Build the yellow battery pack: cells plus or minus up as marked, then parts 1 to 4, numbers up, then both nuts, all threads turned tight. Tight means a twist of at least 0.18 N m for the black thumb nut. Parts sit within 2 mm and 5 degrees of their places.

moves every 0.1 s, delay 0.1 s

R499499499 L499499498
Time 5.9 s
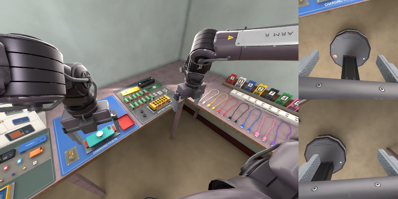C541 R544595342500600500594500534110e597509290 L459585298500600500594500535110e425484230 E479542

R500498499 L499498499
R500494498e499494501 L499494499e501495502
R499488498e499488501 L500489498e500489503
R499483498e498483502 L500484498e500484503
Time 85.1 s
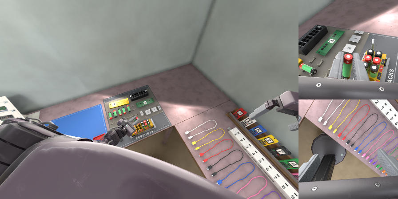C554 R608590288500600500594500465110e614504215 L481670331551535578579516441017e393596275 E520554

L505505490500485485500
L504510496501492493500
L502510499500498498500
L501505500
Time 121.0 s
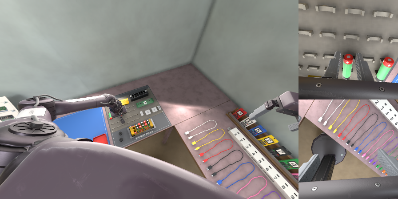C554 R608591288500600500594500465110e614505215 L443698352490597523408500460028e399586298 E520554

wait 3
L499499499500500500493
hold
L500499499
hold
hold
L500499499501500500493
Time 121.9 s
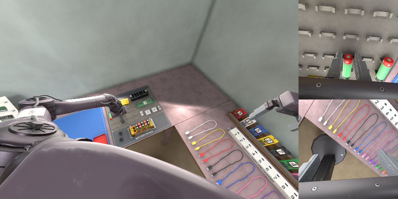C554 R608591288500600500594500465110e614505215 L443698352490597523408500460021e399586298 E520554

hold
L500499499500501500493
hold
L500499500500500500500
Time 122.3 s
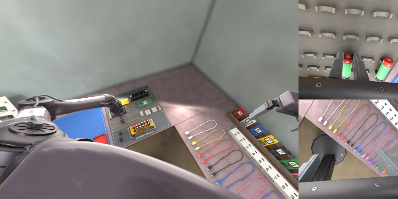C554 R608591288500600500594500465110e614505215 L443698352490597524408500460017e399586298 E520554

L500493500
L500481499
L503471496498496495500
L509466490495489486500
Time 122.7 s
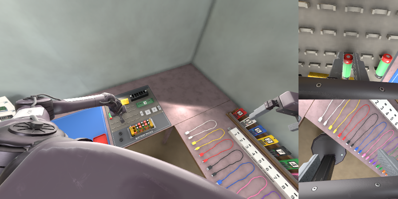C554 R608591288500600500594500465110e614505214 L443692352491597524409501460017e396582297 E520554

L513470485492484479500
L516481483490482475500
L518488482489480473500
L518490482489479473500
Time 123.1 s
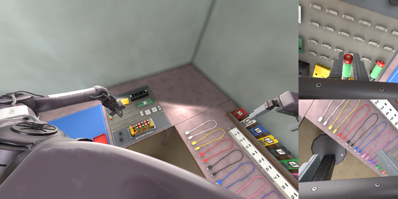C554 R608591288500600500594500465110e614505215 L449682346518598512425522437017e389575293 E520554

L518490482490480472500
L518489482490480472500
L518489481490479472500
L518489481490479472500
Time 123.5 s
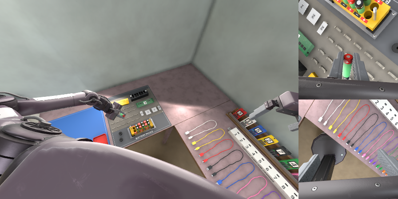C554 R608591288500600500594500465110e614505215 L457677338554584508461533414017e383569287 E520554

L518490482490480473500
L518490482490480473500
L518490482490479472500
L518490482490479473500
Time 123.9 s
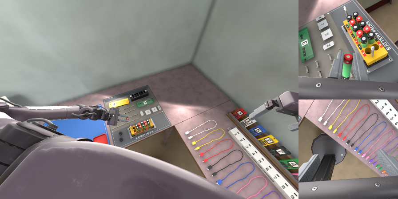C554 R608591288500600500594500465110e614505215 L465673331578561516498527404017e382569283 E520554

L517492483490480474500
L515496484491482476500e506530482
L511503488494487483500
L506510494498493491500
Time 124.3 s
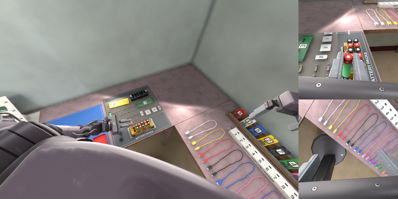C554 R608591288500600500594500465110e614505215 L472671323589529535536503407017e384582274 E520554

L502511499
hold
hold
hold
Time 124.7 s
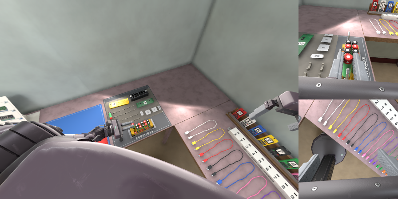C554 R608591289500600500594500465110e614505215 L473674323589525539540500408017e385586272 E520554

hold
L500503498499500500500
L500507498
L500512499
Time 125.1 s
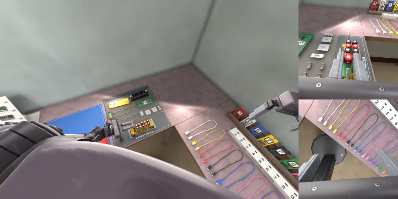C554 R608591288500600500594500465110e614505215 L473675323589526538540500408017e385586272 E520554

L500516499
L500515499
L500513499
L500507498
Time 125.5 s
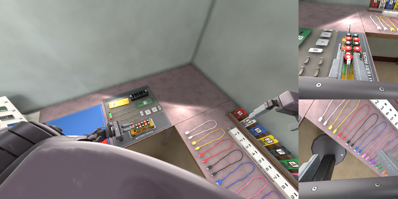C554 R608591288500600500594500465110e614505215 L473681323589526538540500408017e388591271 E520554

hold
L500500499
hold
L500499499500500500510
L500499499500500500504
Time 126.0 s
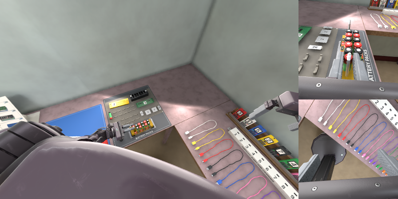C554 R608591288500600500594500465110e614505215 L473683323589526538540500408017e389593271 E520554

hold
hold
hold
hold
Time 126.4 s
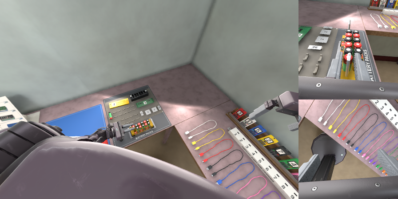C554 R608591288500600500594500465110e614505215 L473683323589526538540500408021e389593271 E520554

L499498499
L498489499
L497478499501500501500
L492469500502503504500
L487466502504508509500
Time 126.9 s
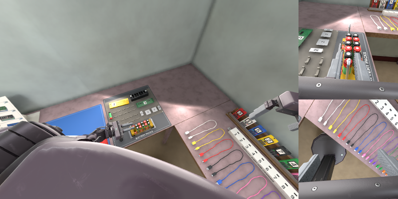C554 R608591288500600500594500465110e614505215 L472677323588527538539501408021e384584273 E520554

L481481506507513517500
L476500510509517523500
L474507512509519525500
L474508511509520525500
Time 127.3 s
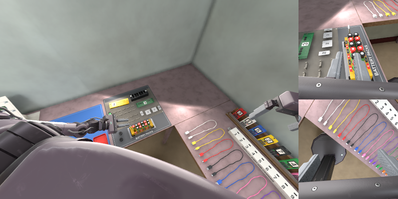C554 R608591289500600500594500465110e614505215 L463671326584548524516519403021e381567281 E520554

L473508510510520525500
L474508510510519526500
L474508510510519526500
L474508510509520526500
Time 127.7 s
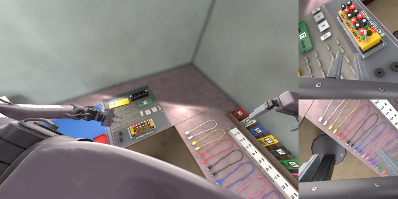C554 R608591288500600500594500465110e614505215 L453675331568572512482532407021e381562284 E520554

L474508511509520526500
L474508511510519526500
L474509510510519526500
L474508510510519526500
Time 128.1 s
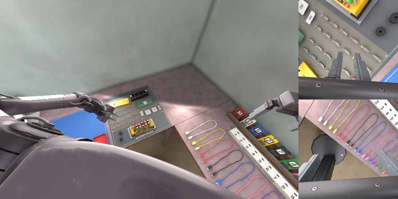C554 R608591288500600500594500465110e614505215 L441679336538592508443530423021e382563286 E520554

L474508510510519526500
L475509510509519525500
L479514509508516522500
L483518507507512517500
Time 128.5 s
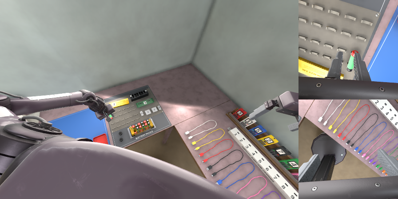C554 R608591288500600500594500465110e614505215 L430683341504599516415512448021e384568288 E520554

L490518504504507510500
L496515500502503504500
L499508499
hold
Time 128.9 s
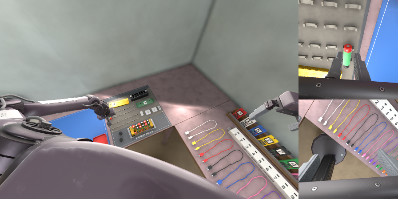C554 R608591288500600500594500465110e614505215 L425691344490597524408500460021e387575289 E520554

hold
hold
L501507499500500500507
L501514499
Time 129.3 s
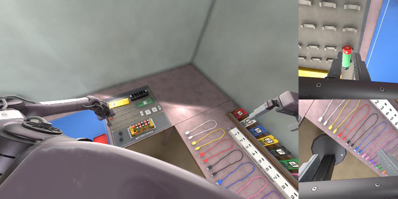C554 R608591288500600500594500465110e614505215 L425691344490597524408500460021e386575289 E520554

L502515499
L501512500
L500507500
hold
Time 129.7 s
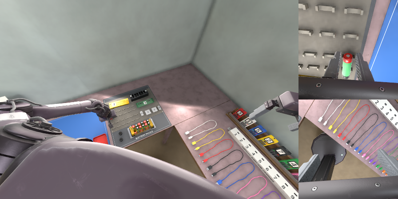C554 R608591288500600500594500465110e614505215 L425698344490597524408500460028e389580289 E520554

L500499499
hold
hold
hold
L500499499500500500493
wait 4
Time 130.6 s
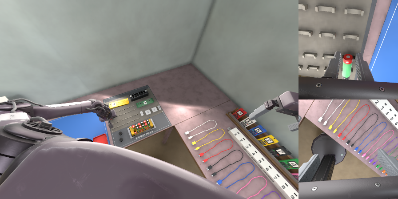C554 R608591288500600500594500465110e614505215 L425698344490597524408500460021e389580289 E520554

L500499499500500500493
hold
L500499499500500500493
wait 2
L500493499
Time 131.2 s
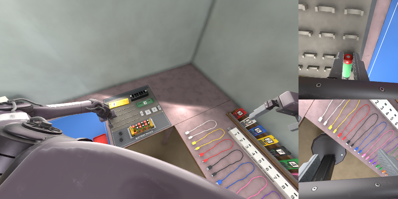C554 R608591288500600500594500465110e614505215 L425698344490597523408500460017e389580289 E520554

L501482499
L505471498501496496500
L510464494501489488500
L516466490500483481500
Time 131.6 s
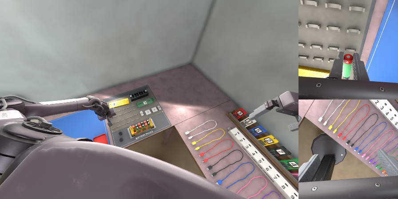C554 R608591288500600500594500465110e614505215 L427689343493597524411505456017e386575288 E520554

L521476487500479477500
L523483487501477475500
L523485488501477474500
L523485488501477474500
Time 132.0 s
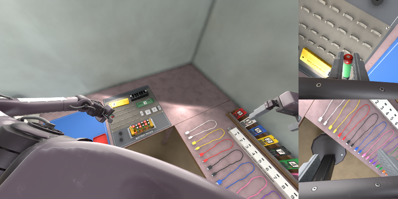C554 R608591288500600500594500465110e614505215 L437678338523593527441536427017e380559285 E520554

L523484487501477475500
L523484487501477475500
L523485487501476474500
L523485487501476474500
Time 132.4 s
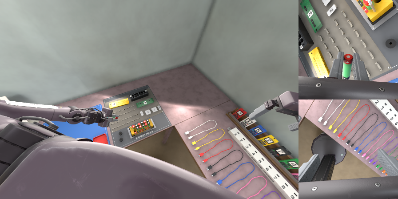C554 R608591288500600500594500465110e614505215 L446672333543582538481549415017e379553283 E520554

L523484487501477475500
L524484488502477475500
L524484488502476474500
L523484488501476474500
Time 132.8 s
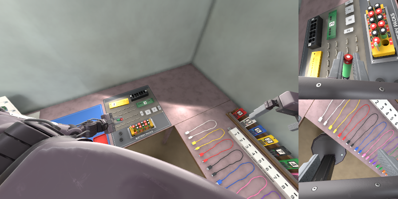C554 R608591288500600500594500465110e614505215 L457665328554562557532547418017e379557282 E520554

L523484488501477475500
L524484488502476475500e509547485
L523485487502476475500e513551481
L522487488501477475500
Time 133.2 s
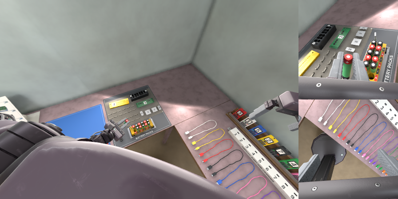C554 R608591288500600500594500465110e614505215 L467659322550541577574527438017e381574277 E520554

L521493488501478476500
L517504491501483482500e524545465
L508520495501491491500e520530473
L501530498e516520486
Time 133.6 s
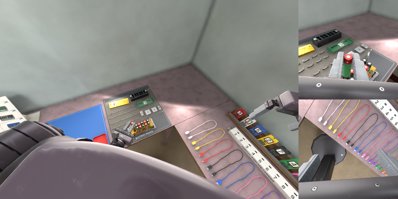C554 R608591289500600500594500465110e614505216 L475660319535526590593500463017e392599261 E520554

L500532500
L499528500499500500500
L499521499
L499513499
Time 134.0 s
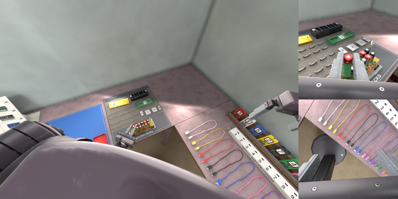C554 R608591289500600500594500465110e614505215 L475672318535526590593500464017e396604259 E520554

hold
hold
hold
hold
L499503499
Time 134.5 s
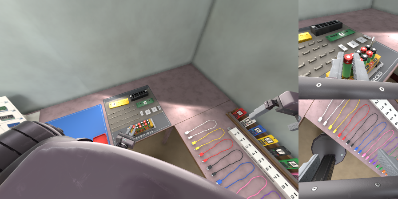C554 R608591289500600500594500465110e614505215 L475674319535526590593500464017e398605258 E520554

L499507500
L499512500
L499516499
L499516499
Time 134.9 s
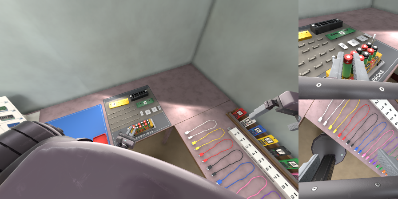C554 R608591289500600500594500465110e614505215 L475678319535526590593500463017e400607257 E520554

L500513499
L499507499
L499502499
hold
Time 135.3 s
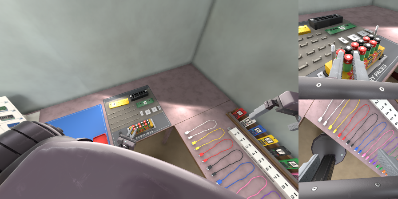C554 R608591289500600500594500465110e614505215 L475683319535526590593500464017e402609256 E520554

hold
L499500500500500499510
L499500500500500499504
hold
hold
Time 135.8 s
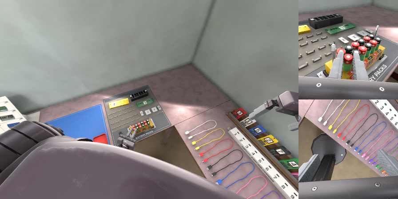C554 R608591289500600500594500465110e614505215 L475683319535526590593499464017e402609256 E520554

hold
hold
L499493498
L499483497
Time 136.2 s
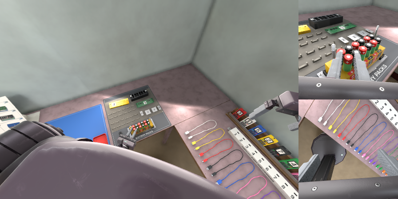C554 R608591289500600500594500465110e614505215 L475683319535526590593499464021e402609256 E520554

L498471497
L498459498e479480511
L491462507496502503500
L481477523491505507500
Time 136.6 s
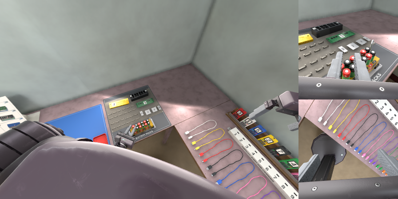C554 R608591289500600500594500465110e614505216 L474669318536527589593499463021e396603259 E520554

L475491535487507509500
L472501540484508510500
L471505541484508511500
L471506540484508511500
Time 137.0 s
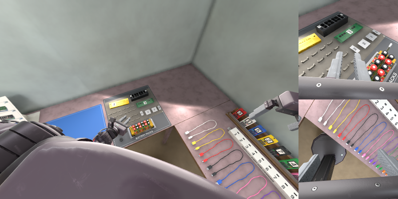C554 R608591289500600500594500465110e614504215 L462666336539553575587505452021e382576277 E520554

L471506539484508511500
L470506539484507511500
L470507539483507512500
L470507539483508512500
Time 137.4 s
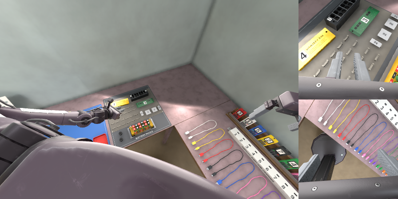C554 R608591288500600500594500465110e614505215 L449669355535575556580506441021e381563284 E520554

L470507538483508511500
L470507538483508512500
L473506536483507511500
L477506531485506510500
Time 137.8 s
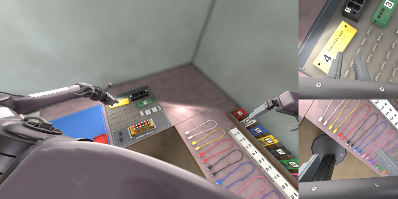C554 R608591288500600500594500465110e614505215 L436672373526591531572503431021e388574291 E520554

L483505522488506508500
L489503514492504505500
L493501506496502503500
L497500500498501502500
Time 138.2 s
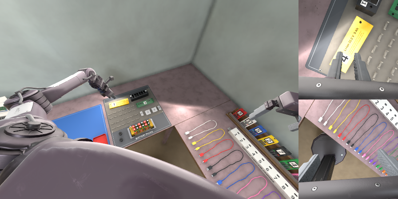C554 R608591288500600500594500465110e614505214 L430674381520596518568499427021e398580301 E520554

L499499498
hold
hold
B501501496
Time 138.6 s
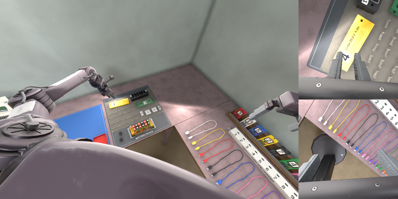C554 R608591288500600500594500465110e614505214 L430674381519597517568499426021e398580302 E520554

B502504483
B504507465
B505510449
B507512440
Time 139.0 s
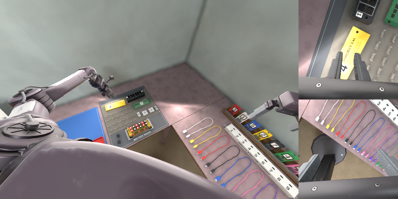C554 R608591288500600500594500465110e615505217 L430674381519597517568499426021e397580299 E520554

B507513438
B507512441
B506510450
B504507463
